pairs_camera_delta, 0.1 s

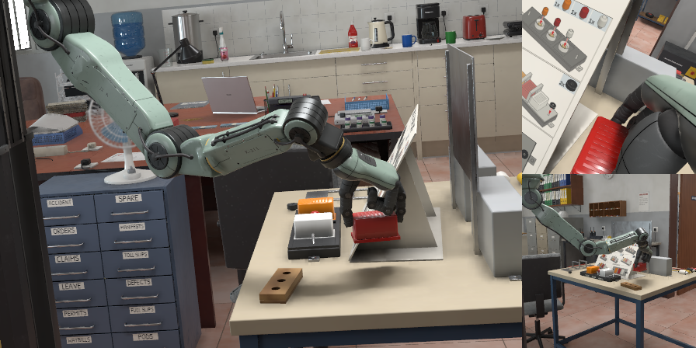R 223 84 1708, 9 87 49, 100 -9 -2, 53, tips 19 7 149, 19 104 150, 8 53 77, -13 50 69. Base. Camera 557, -9 -98 -20

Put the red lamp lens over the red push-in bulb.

position x=-29 y=-32 z=+7 rotation rx=+0.4 ry=+0.4 rz=+0.4 grip=-15 thumb thumb_x=+1 thumb_y=+18 thumb_z=-1 index index_x=+1 index_y=-18 index_z=-1 middle middle_x=+0 middle_y=+0 middle_z=+0 ring ring_x=+0 ring_y=+1 ring_z=-2 | base forward=+0 left=+0 turn_left=+0.0
